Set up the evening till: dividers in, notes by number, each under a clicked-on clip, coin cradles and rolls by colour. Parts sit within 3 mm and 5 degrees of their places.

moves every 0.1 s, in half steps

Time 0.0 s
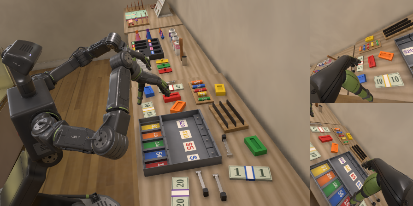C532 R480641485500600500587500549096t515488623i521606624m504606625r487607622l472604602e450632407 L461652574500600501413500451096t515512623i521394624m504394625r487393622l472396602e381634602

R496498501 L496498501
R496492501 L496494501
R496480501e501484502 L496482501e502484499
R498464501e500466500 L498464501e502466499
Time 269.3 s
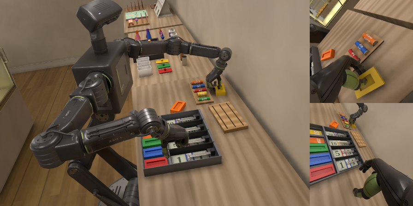C532 R499667432500600500573500569059t515510624i524584625m507584626r490540566l479539559e410622395 L568705600527596497596473491014t515469625i524439625m506440626r490460566l479461560e510640617

Lt500492499i499505500m500500499
Lt500491499i499500499
Lt500491498i499504499m500504499r500500499l500500499
Lt502482494i498510497m499509497r500500497l500500497
Lt503474489i497515495m499513495l501500497
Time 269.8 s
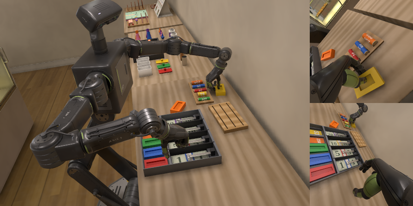C532 R499667432500600500573500569059t515510624i524584625m507584626r490540566l479539559e410622395 L568704600527596498596473491010t515465626i524441626m507441625r490460565l478461559e510640617

Lt503472488i497515494m499513494r500500497
Lt503471488i497515494m499513494r500500497l501499497
Li498515494
Lr500500497
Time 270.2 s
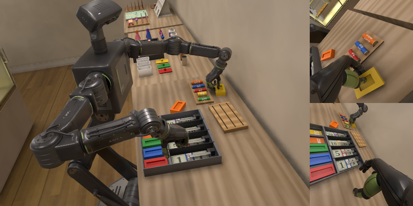C532 R499667432500600500573500569059t515510624i524584625m507584626r490540566l479539559e410622395 L567705600527596498596473491008t515465625i523442626m506442625r491460562l479460556e510640617

Lr500500497l500500498
L499500503
L499488503r499499497l500500498
L501468502
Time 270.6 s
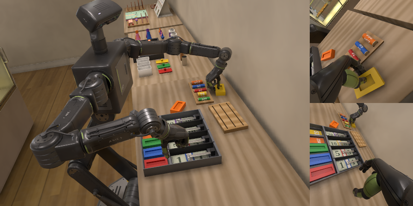C532 R499667432500600500573500569059t515510624i524584625m507584626r490540566l479539559e410622395 L567704600526596498596474491008t515465625i524442626m506442625r490459559l479460553e510639617

L500440500
L495422498500498500500r500499498l500499499
L482424481500490500500e495468517
L469438462500480500500e492468520
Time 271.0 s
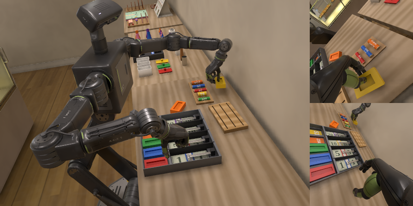C532 R499667432500600500573500569059t515510624i524584625m507584626r490540566l479539559e410622395 L566690598527596498596473494008t515465625i524442626m506442625r490458556l478459552e510633620

L458466447500470500500e493480517
L452490437500464500500e492498513
L451500435500464500500e494510508
L450502433498464501500r500499500l500499499e496512506
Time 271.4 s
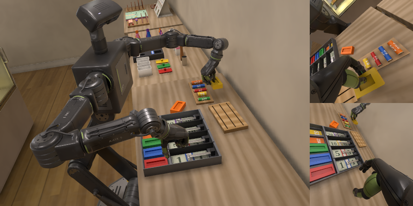C532 R499667432500600500573500569059t515510624i524584625m507584626r490540566l479539559e410622395 L557686586527596505595473517008t515465625i524442626m506442625r490458556l478459551e508632624

L449500433498462501500e496508506
L449500435498462501500
L451500435498464501500
L451500435498464501500
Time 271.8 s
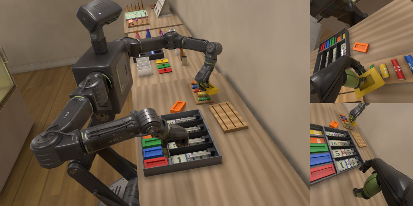C532 R499667432500600500573500569059t515510624i524584625m507584626r490540566l479539559e410622395 L548686573525596511588473540008t515465625i524442626m506442625r490457556l478458551e507634625

L451500435500462500500
L451498435500462500500
L451498435498464501500
L452500437498464501500
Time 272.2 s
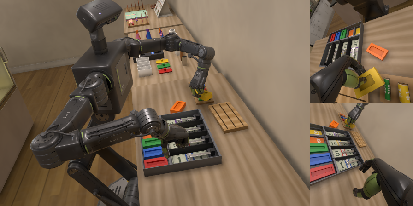C532 R499667432500600500573500569059t515510624i524584625m507584626r490540566l479539559e410622395 L537687558521596518573473562008t515465625i524442626m506442625r490457556l478458551e507636623

L452500437500464500500
L449500435500462500500
L449500435498462501500
L451500435498462501500
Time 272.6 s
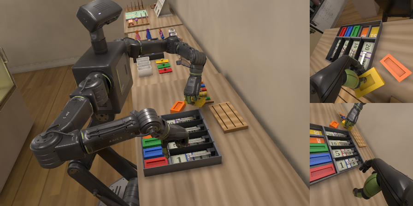C532 R499667432500600500573500569059t515510624i524584625m507584626r490540566l479539559e410622395 L527687544515596522553473580008t515465625i524442626m506442625r490457556l478458551e509638619

L452500437500464500500
L452500437500464500500
L452498437500464500500
L450498437500464500500
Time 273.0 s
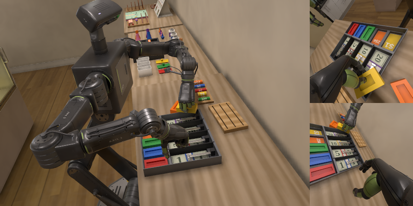C532 R499667432500600500573500569059t515510624i524584625m507584626r490540566l479539559e410622395 L515688527508596526527473592008t515465625i524442626m506442625r490457556l478458551e513641610

L452498437498462501500
L452500438498462501500
L454500442500466500500
L458500447500470500500
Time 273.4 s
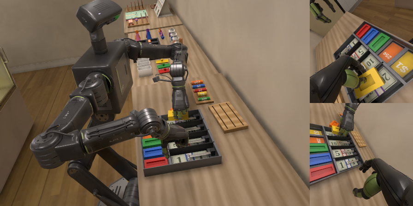C532 R499667432500600500573500569059t515510624i524584625m507584626r490540566l479539559e410622395 L505688514501596527501473596008t515465625i524442626m506442625r490457556l478458551e516643598

L469498460500476500500
L479498476500484500500
L488498490498492501500
hold
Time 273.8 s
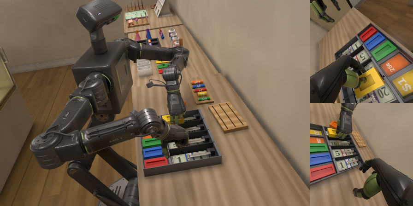C532 R499667432500600500573500569059t515510624i524584625m507584626r490540566l479539559e410622395 L500688507497596527489473596008t515465625i524442626m506442625r490457556l478458551e517644591

hold
hold
hold
hold
B496500500
